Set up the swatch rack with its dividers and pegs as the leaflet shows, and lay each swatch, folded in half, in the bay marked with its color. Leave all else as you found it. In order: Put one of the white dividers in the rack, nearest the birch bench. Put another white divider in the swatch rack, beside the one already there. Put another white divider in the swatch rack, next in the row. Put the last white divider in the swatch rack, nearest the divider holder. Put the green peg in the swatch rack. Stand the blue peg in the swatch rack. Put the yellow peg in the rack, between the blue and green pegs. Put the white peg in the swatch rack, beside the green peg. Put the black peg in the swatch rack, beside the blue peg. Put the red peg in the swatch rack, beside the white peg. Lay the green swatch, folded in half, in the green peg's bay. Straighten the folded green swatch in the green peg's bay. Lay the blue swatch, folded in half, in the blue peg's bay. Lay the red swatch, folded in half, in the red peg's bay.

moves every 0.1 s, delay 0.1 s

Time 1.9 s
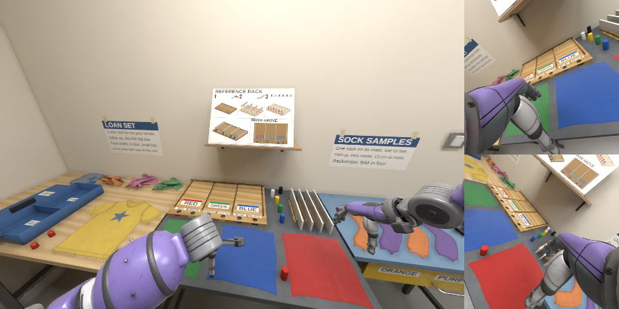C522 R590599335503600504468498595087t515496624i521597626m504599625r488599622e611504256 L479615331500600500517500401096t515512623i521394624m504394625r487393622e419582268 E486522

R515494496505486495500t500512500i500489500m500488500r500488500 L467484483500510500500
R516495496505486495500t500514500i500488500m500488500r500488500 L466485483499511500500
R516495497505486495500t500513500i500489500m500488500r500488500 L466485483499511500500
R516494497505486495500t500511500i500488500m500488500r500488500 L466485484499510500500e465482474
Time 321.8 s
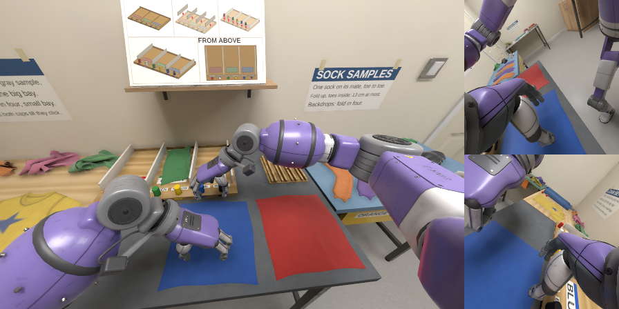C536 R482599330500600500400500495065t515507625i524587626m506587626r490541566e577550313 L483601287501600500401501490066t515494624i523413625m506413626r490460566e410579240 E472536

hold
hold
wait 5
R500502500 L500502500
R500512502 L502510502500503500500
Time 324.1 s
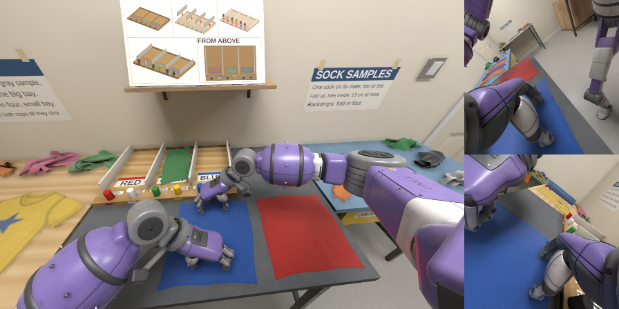C536 R482620331500600500400500495065t515507625i524587626m506587626r490541566e575559311 L484620288500600500400500495066t515494624i523413625m506413626r490460566e413585236 E472536

R500502500 L500502500
R500503500 L500502500
L500502500
R500503500
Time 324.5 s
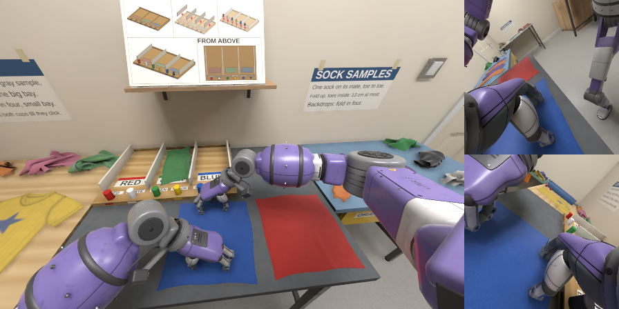C536 R482620331500600500400500495064t515507625i524587626m506586625r490541566e575559311 L484620288500600500400500495066t515494624i523413625m506413625r490460566e413585236 E472536

Lm500499500
Rm500501500
hold
Rt500500499m501502500
Rt500501499i500499499m500498500 Lt500497500i500504500m500502500
Rt500504500i500496500m500495501 L500502500t500495500i500506500m500505500
Rt500506500i500495500m500495500
R501502500t500506500i500494500 Lt500495500i500505500
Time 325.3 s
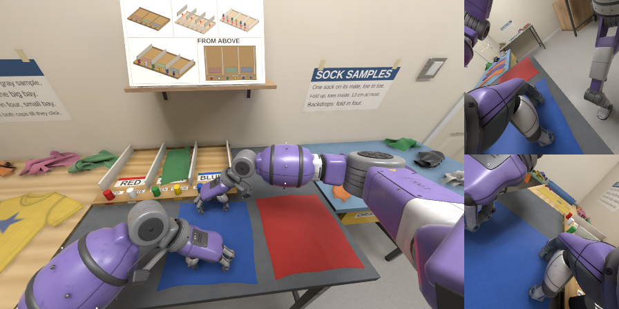C536 R482620331500600500400500495062t515508624i524584625m506585625r490541566e575559311 L484620288500600500400500495062t515492624i523417625m506414625r490460566e413585235 E472536

Rt500505500i500495500m500495500 Li500505500m500505500
Rt500505500i500495500m500495500 Lt500495500i500505500
Ri500495500m500495500 Li500505500m500505500
Rt500504500i500495500m500495500 L499501500t500495500i500505500m500505500
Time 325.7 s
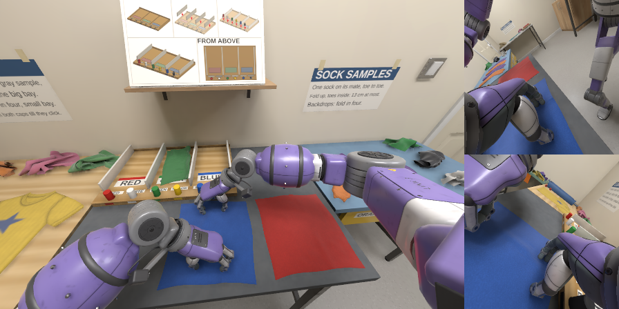C536 R482620331500600500400500495053t515513624i524579625m506583625r490541566e575559311 L484620288500600500400500495056t515489624i523421625m506416625r490460566e413585236 E472536

Rt500504500i500495500m500495500 Lm500505500
Rt500504500i500495500m500495500 L499502500t500496500i500505500m500505500
Rt500504500i500494500m500495500 Lt500496500i500505500m500505500
Rt500504500m500495500 Lt500496500m500505500
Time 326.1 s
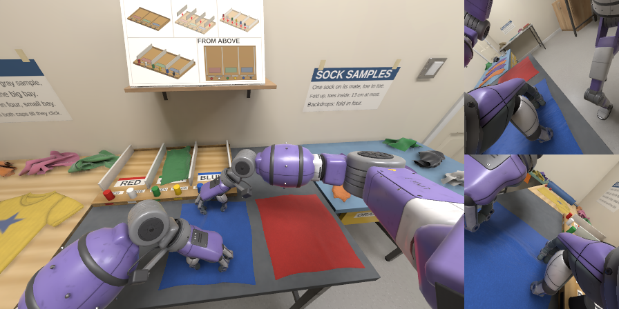C536 R482620331500600500400500495047t515515624i524576626m506578625r490541566e575559311 L484620288500600500400500495049t515486625i524424625m506421625r490460566e413585236 E472536

Rt500504500i499494500m500495500 Lt500495500i500505500m500505500
Rt500504500i499493500m500495500 Lt500495500i500505500m500505500
Rt500505500m500495500 Lt500495500i500501500m500505500
Rt500505500i500498499m500494500 L499502500t500495500m500505500
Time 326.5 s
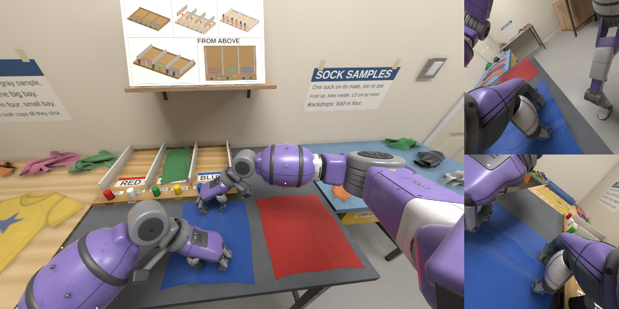C536 R482620331499600500400499495039t515519624i524574626m506573626r490541566e575559311 L484620288500600500400500495041t515482625i524424626m506427625r490460566e413585236 E472536

Rt500505500m500494500 Lt500495500m500505500
Rt500504500m500494500 Lt500494500m500505500
Rt500505500m500494500 L500501500m500505500
Rt500505499m500496499 Lt501493499m500505500
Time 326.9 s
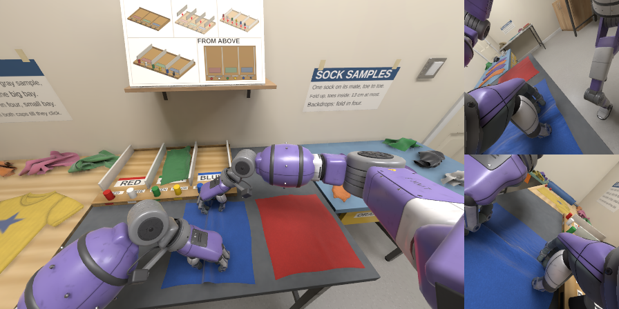C536 R482620331500600500400500495032t515523625i524573625m507569626r490541566e575559311 L484620289500600500400500495035t514479625i524423626m506434625r490460566e413585236 E472536

R501502501t500505500m500499499 L500502500t501493499m500505500
Rt500505500 Lm500505500
R500502500 Lt500496500m500505500
Rt499505500 Lt500497500m500505500
